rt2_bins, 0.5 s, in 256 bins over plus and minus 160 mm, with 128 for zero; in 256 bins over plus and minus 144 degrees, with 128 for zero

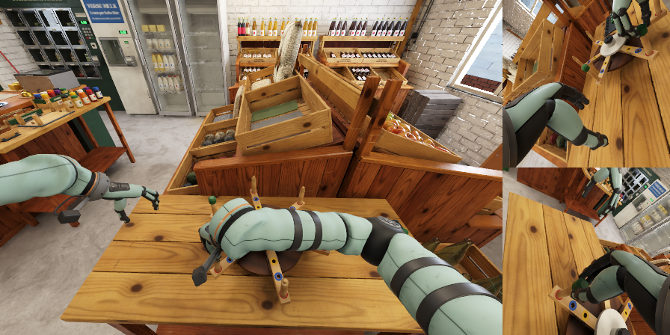R 360 97 980, -7 0 -100, 76 64 -5, 17, tips 14 24 106, 17 54 106, 3 52 105. L 452 305 1012, 0 0 -100, -63 77 0, 58, tips 13 -3 105, 18 -75 105, 3 -75 105. Base. Head 1 32. Camera 134 3 1412, 79 1 -61, 1 -100 0

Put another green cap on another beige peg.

0 128 128 128 128 128 128 180 129 120 129 128 134 129 128 133 129 128 128 128 128 128 128 68 128 128 128 128 128 128 128 128 128 128 128 128 128 128
